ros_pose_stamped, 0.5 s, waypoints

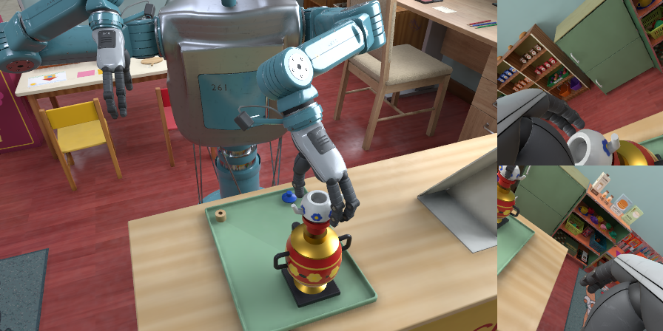R 406 -242 310, 0 0 -100, 100 0 0, 96, tips 15 -12 123, 21 106 124, 4 106 125. L 695 111 232, 0 0 -100, -83 -56 0, 69, tips 15 -5 124, 22 -89 126, 4 -89 126. Base. Camera 1152 -32 682, -79 5 -61, 9 100 -3
right_pose: {position: {x: 0.4060, y: -0.2417, z: 0.3096}, orientation: {x: 0.707, y: 0.707, z: 0.000, w: 0.000}}
right_gripper: {position: 0.0960}
right_thumb: {thumb_x: 0.0150, thumb_y: -0.0120, thumb_z: 0.1231}
right_index: {index_x: 0.0212, index_y: 0.1056, index_z: 0.1243}
right_middle: {middle_x: 0.0040, middle_y: 0.1063, middle_z: 0.1253}
left_pose: {position: {x: 0.6954, y: 0.1107, z: 0.2322}, orientation: {x: -0.882, y: 0.470, z: 0.000, w: 0.000}}
left_gripper: {position: 0.0692}
left_thumb: {thumb_x: 0.0149, thumb_y: -0.0045, thumb_z: 0.1245}
left_index: {index_x: 0.0215, index_y: -0.0886, index_z: 0.1256}
left_middle: {middle_x: 0.0036, middle_y: -0.0888, middle_z: 0.1257}
base: {forward: 0.0000, left: 0.0000, turn_left: 0.000}

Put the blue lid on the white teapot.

left_pose: {position: {x: 0.6953, y: 0.1106, z: 0.2599}, orientation: {x: -0.882, y: 0.471, z: 0.000, w: 0.000}}
left_gripper: {position: 0.0694}
left_thumb: {thumb_x: 0.0150, thumb_y: -0.0041, thumb_z: 0.1244}
left_index: {index_x: 0.0215, index_y: -0.0889, index_z: 0.1256}
left_middle: {middle_x: 0.0036, middle_y: -0.0890, middle_z: 0.1257}
base: {forward: 0.0000, left: 0.0001, turn_left: 0.000}
